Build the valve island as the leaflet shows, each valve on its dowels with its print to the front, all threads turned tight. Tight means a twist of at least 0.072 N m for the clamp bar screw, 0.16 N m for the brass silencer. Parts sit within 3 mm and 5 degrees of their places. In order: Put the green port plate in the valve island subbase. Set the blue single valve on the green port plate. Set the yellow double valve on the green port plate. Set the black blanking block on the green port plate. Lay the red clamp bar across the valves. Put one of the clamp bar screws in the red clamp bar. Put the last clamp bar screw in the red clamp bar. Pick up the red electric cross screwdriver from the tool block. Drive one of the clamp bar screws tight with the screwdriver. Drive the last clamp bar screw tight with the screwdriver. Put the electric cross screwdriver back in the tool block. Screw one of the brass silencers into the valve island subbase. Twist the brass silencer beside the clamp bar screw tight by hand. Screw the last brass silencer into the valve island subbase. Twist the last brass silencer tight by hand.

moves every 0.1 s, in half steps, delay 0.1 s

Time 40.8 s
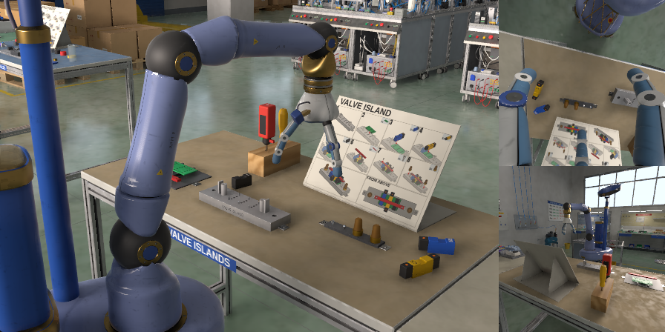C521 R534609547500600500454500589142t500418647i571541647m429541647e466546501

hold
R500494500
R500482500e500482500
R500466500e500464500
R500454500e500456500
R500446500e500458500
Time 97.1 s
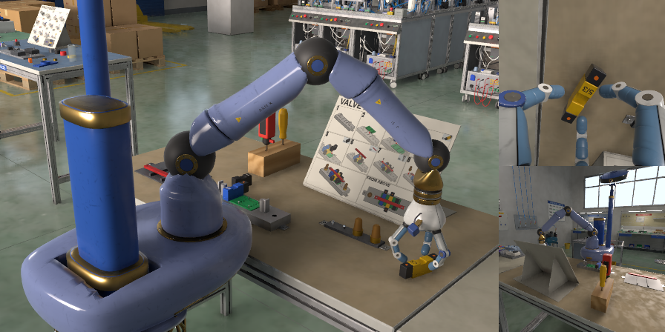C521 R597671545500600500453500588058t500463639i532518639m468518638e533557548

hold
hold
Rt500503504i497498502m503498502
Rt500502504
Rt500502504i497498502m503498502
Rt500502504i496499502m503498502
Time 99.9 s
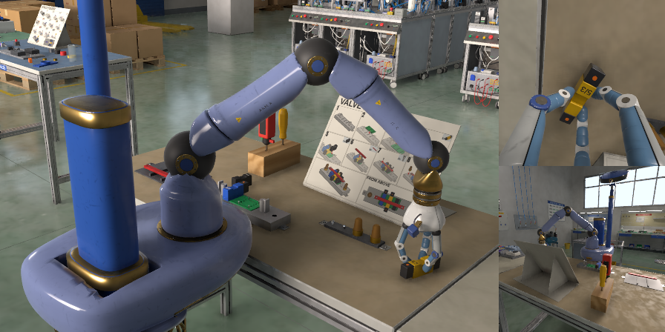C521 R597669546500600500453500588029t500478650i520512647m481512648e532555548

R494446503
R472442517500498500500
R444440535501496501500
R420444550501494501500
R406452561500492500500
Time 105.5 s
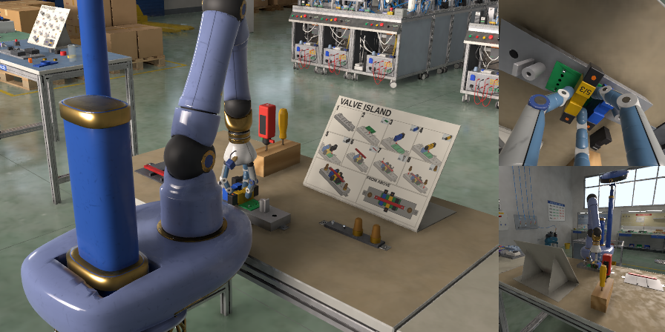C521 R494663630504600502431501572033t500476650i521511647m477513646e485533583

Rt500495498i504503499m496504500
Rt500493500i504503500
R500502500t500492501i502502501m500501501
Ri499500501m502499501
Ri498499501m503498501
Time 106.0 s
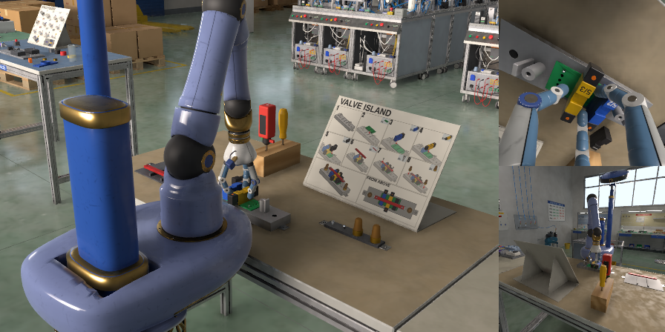C521 R494663630504600502431501573046t500466650i526515647m474516647e485533583

Rm504497500
Ri497499500m505497500
Ri497498500m503498500
Ri496498499m500500499
Ri497499499m497501499
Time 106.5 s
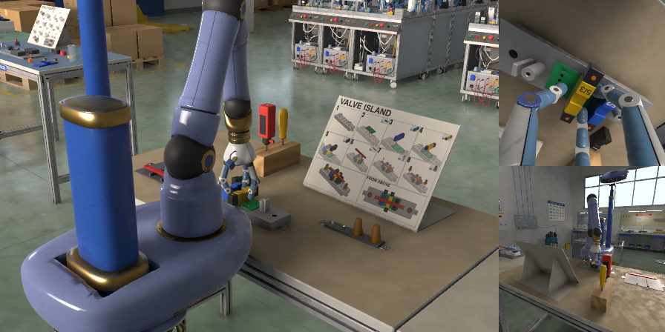C521 R494663630504600502431501572041t500465650i522512647m478513647e485533583

R500496500t500494495i511507497m486507496
R500484500t500496491i516510499m489506494
R500468500
R499456501500504500500t500500495i509506501m498501495
R500454506499512501500t500501499i500501498m500500499
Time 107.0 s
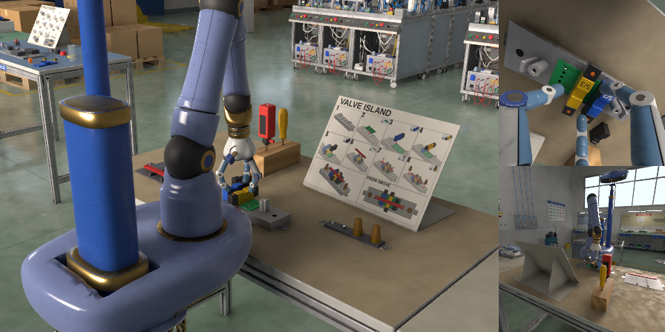C521 R494657630504600502432501573062t500462641i536521646m468519640e483530578

R500468517500536503500t500504500i492496497m505497499
R501484530500560503500t500500499i499499498m500500499
R501492535500572503500t500500497i498499494
R500494537501576504500t500501499i499499499m502499499
R500494537501576504500t500499499i501501498m499501499
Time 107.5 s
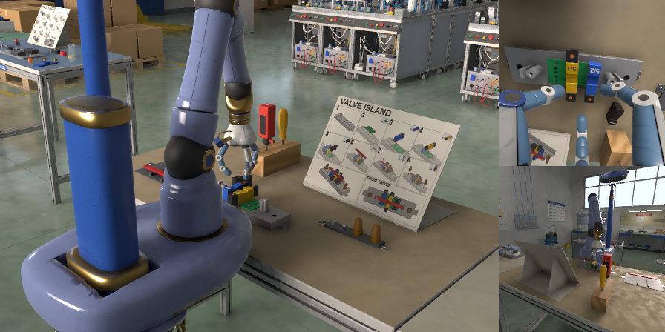C521 R493652638502600500480500598057t500463639i532519641m469518639e481531580

R500494537501576504500t500500501i499499500m501499499
R500494537503576503500t500504500i494496498m506497498
R500492537501576501500t500500501i500500499m500499500
R500492537501576501500t500499499i501501498m497501501
R500494537501576501500
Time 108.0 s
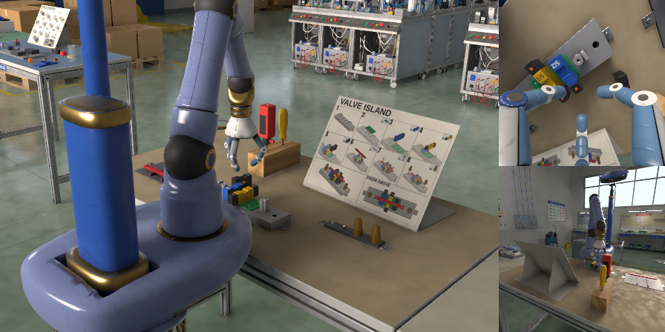C521 R493650648500600500551500586053t500464640i530518640m471516638e480534587

R498494535501576501500
R498492535501576499500m499501500
R501494535501576499500
R501498535501576501500
R501504535501576501500
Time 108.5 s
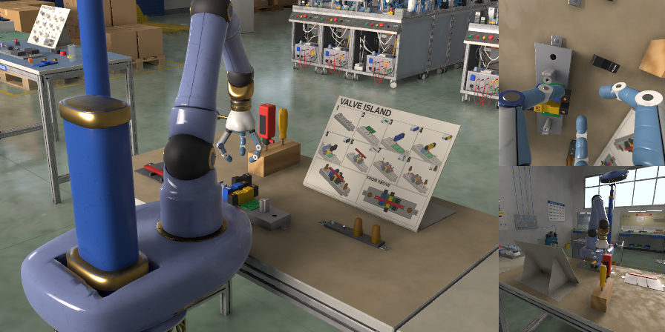C521 R493649657500600500593500536058t500463639i532519639m468518639e478536592

R500508534500576500500
R501512533500576500500
R503516531501576499500
R501518533501576499500
R501516533503574500500
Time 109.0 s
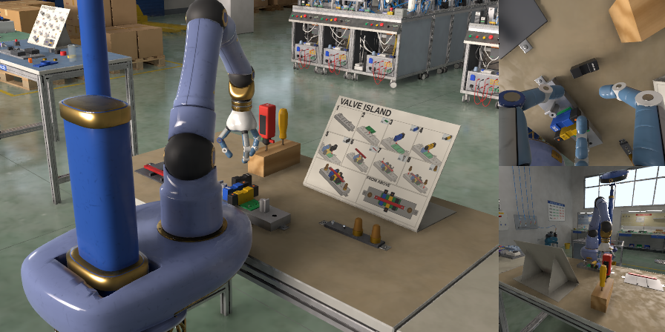C521 R493653667500600500590500457058t500463639i532519639m468518639e473543603

R501514530503568500500
R503514525500560500500
R501510518500546500500
R500506511501530499500
hold
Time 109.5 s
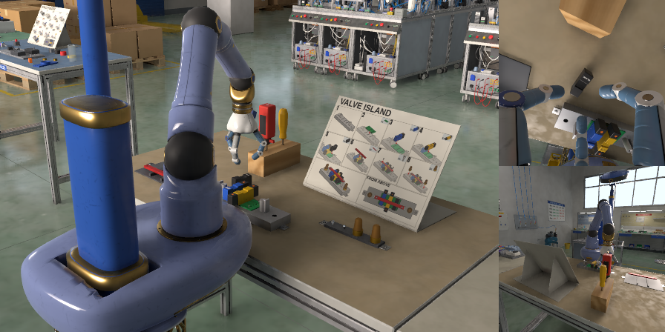C521 R493656673500600500559500419058t500463639i532519639m468518639e470548609

R501500501501502501500
hold
R501500499500500500500
hold
hold
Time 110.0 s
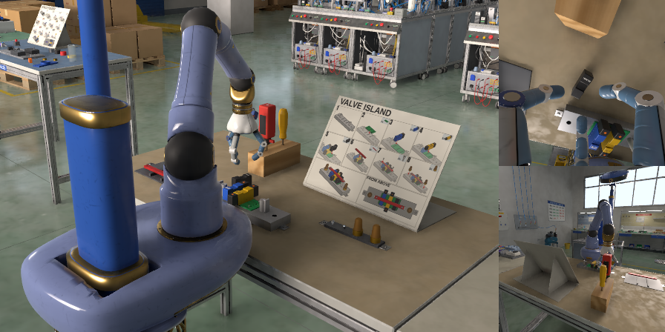C521 R493656673500600500558500418058t500463639i532519639m468518639e470548609

hold
R500512497
R499528496
R499538493
R499542493500502500500
R499538496
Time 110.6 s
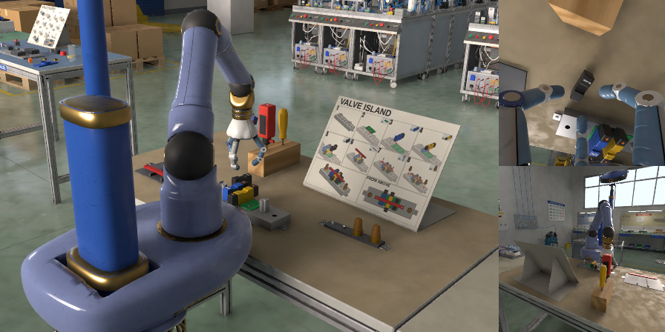C521 R493663672500600500557500418058t500463639i532519639m468518639e470550612

R499532499500500500500
R500526500
R500522500
hold
hold
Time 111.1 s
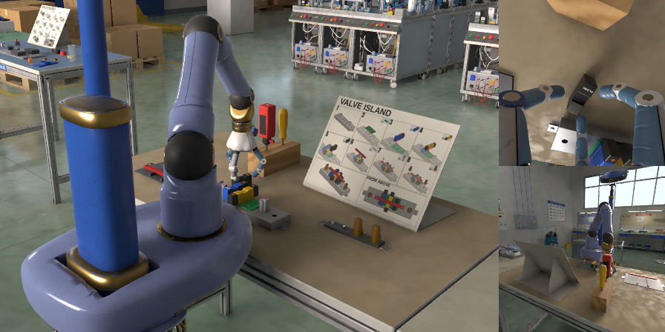C521 R493671672500600500557500418058t500463639i532519639m468518639e471553614

R500500500
hold
Rt500502504i497498502m503498502
hold
Rt500502504m503498502
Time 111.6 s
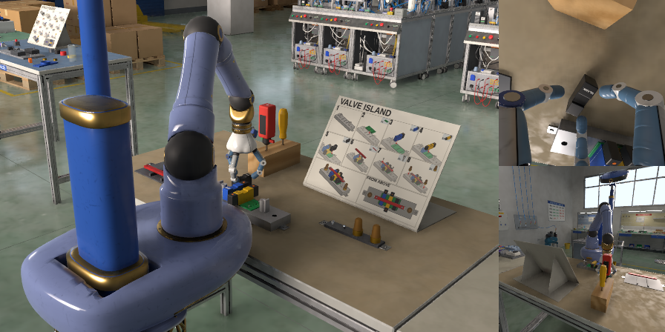C521 R493671672500600500557500418057t500463639i531518639m468518639e471553615

Rt500502504i497498502m503498502
Rt500502504i497498502m503498502
Rt500502503i497498501m503498501
Rt500502503i497498501m504498501
Rt500502503i497498501m504498501
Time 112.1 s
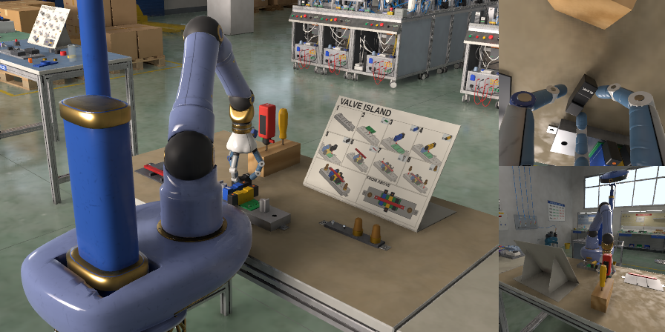C521 R493671672500600500557500418047t500467647i527516642m473515642e471553614

Rt500503502i497498501
Rt500504502i497498501m503498501
Rt500505501i497498501m503498501
Rt500506500i497498501m503498501
Rt500508499i497498501m504498501
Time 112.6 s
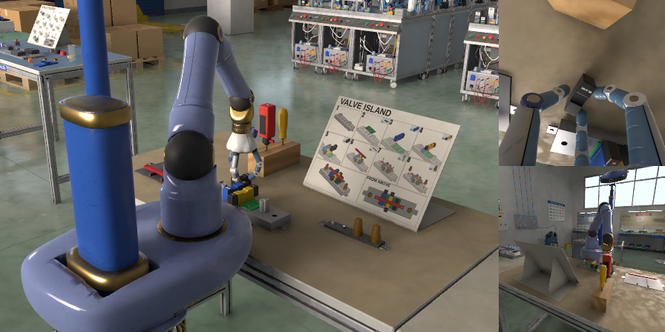C521 R493671672500600500557500418038t500472650i523513644m478513644e471553614

Rt500508499i497498501
Rt500508499i497498501m503498501
Rt500508499i497498501m503497501
Rt500509498i497497501
R501500499t500511497i498496501m502495501
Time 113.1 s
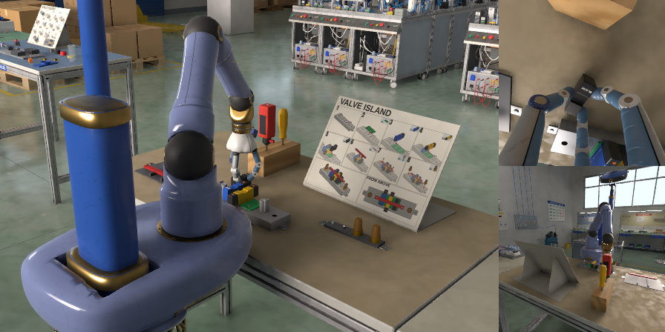C521 R493671672500600500557500418029t500479650i520513647m481513647e471553614

Rt500513496i498494501
Rt500515494i499493500m500493500
Ri499492498m500492499
hold
hold
R500484500
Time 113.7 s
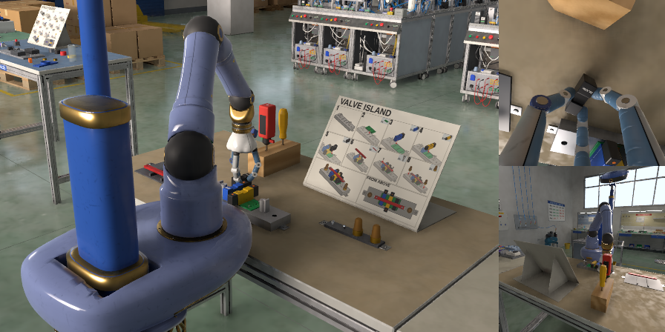C521 R493671672500600500557500418028t500480650i519513648m481513648e471553614

R500468500
R499456499
R500448500500496500500
R500446500500480500500
R503446500500460500500
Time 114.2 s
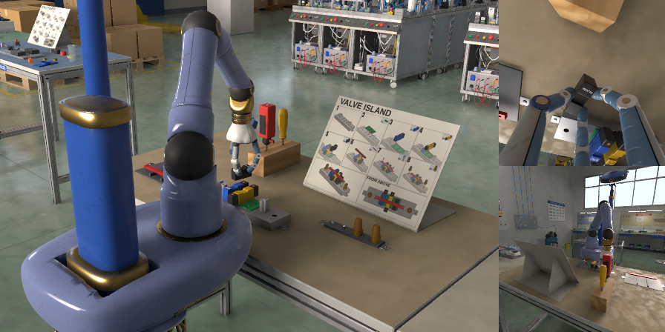C521 R493660672500600501560500420028t500480650i519513647m481513648e470548609

R503448500500442500500
R503454497500430500500
R503464489500426500500
R504474479500426500500
R505488465499426499500
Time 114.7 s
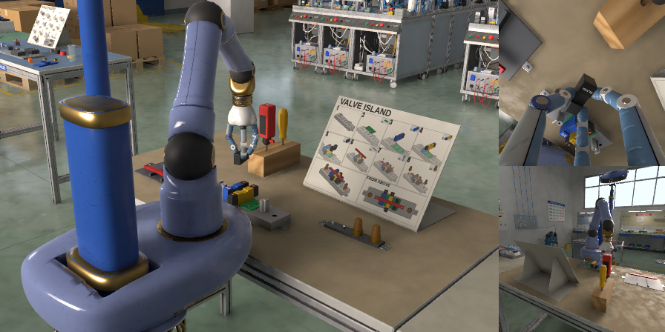C521 R494648670500600501595501468028t500480650i519513647m481513648e475542602

R508496456499426499500
R508498453500426500500
R506498452499426501500
R506500452497426500500
R506500452499426499500
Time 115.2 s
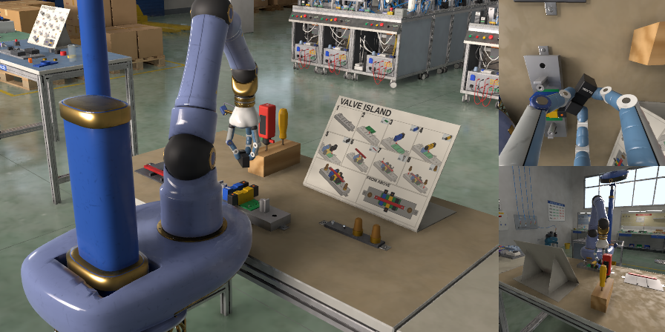C521 R496647658499600501592500538028t500480650i519513647m481513648e479536592

R506500452500426500500
R506498452497426500500
R506500452497426500500
R506500452499426499500
R506500452499426499500
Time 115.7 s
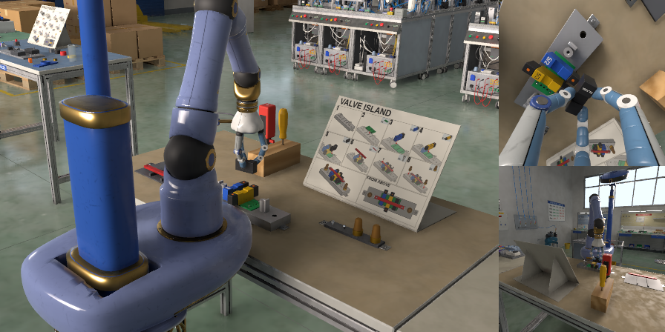C521 R498647645500600500545500590028t500480650i519513647m481513648e481532582

R506500452497426500500
R506500452499426501500
R508498453500426500500
R506498452499426499500
R505500453499428499500
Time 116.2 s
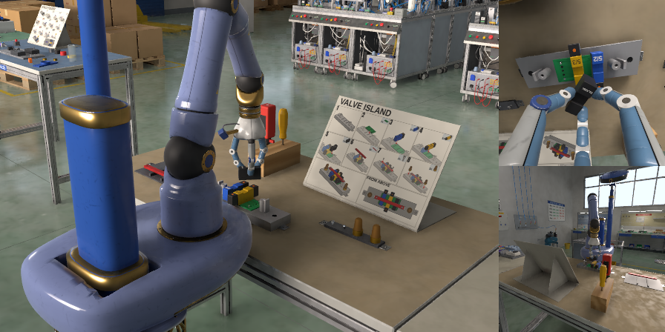C521 R500647631500600501475499597028t500480650i519513647m481513648e480528573

R505504459497434500500
R506510463497444500500
R504528476500464500500
R502542490500482500500
R500544497
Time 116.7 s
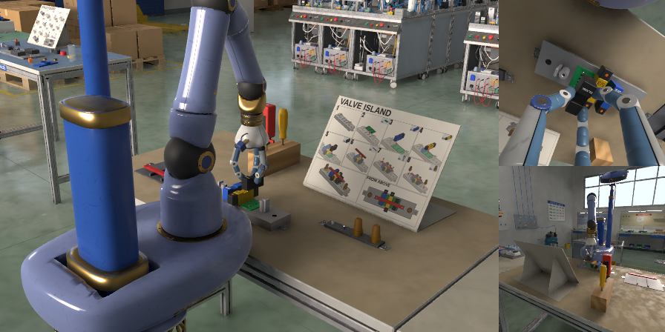C521 R501652622500600501432499573028t500480650i519513647m481513648e482528572

R500536500
R500520500
R500506500
hold
hold
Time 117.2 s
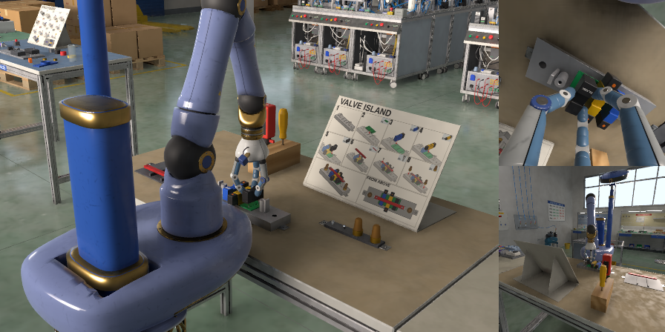C521 R501659622500600500431500572028t500480650i519513647m481513648e485530576

hold
R500500500500498500500
R501504499501498499500
R501508499501498499500
R500508500501498499500
R500508500501498499500
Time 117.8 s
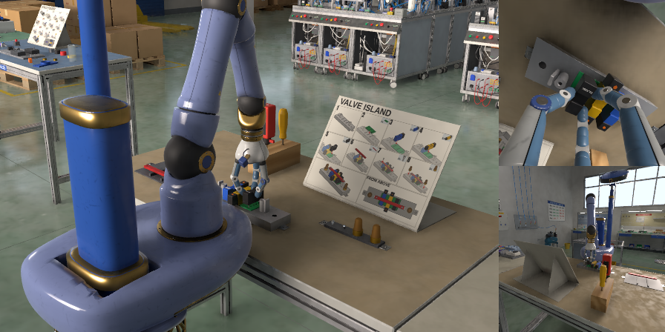C521 R501660622501600501429500571028t500480650i519513647m481513648e486530576

R500506500
R500504500
R500504500
R501504499
R501504499
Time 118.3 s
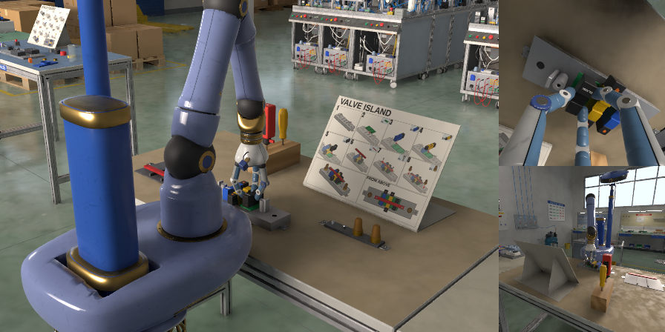C521 R501662622501600502429500570028t500480650i519513647m481513648e486531577

R500506500
R500506500
R500504500
R500504500
hold
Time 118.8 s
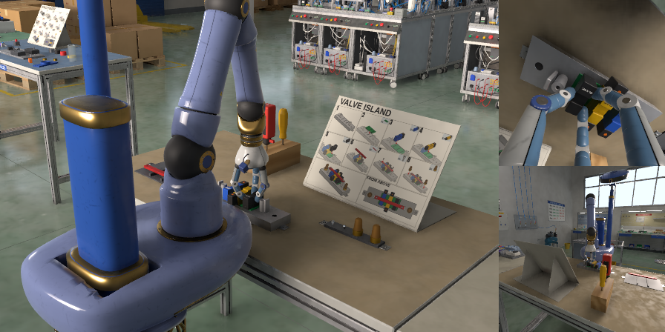C521 R501663622501600502429500570028t500480650i519513647m481513648e487532579

R500498500i499494499m498498499
hold
hold
Rt500512495
Rm499496499
Rt500511496
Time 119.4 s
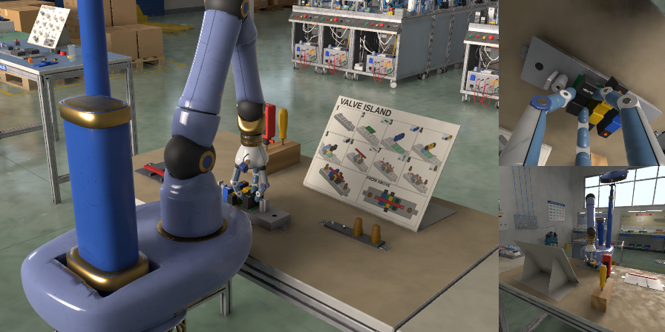C521 R501663622501600502429500570029t500481649i519514647m480515647e487531578

R500500500t500496499i505503500m497501499
Ri504502500m495502500
Rt500496498i504502499m494502500
Rt500496499i504503500m495502502
Rt500496499m498502502
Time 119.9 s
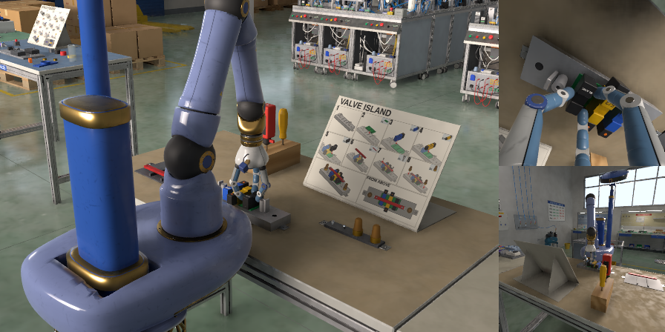C521 R501663622501600502429500570037t500478647i523516647m475516647e487531578

Rt500494499m503501501
hold
hold
hold
Rt500491503i496499501m502499499
Rt500490504m502499499
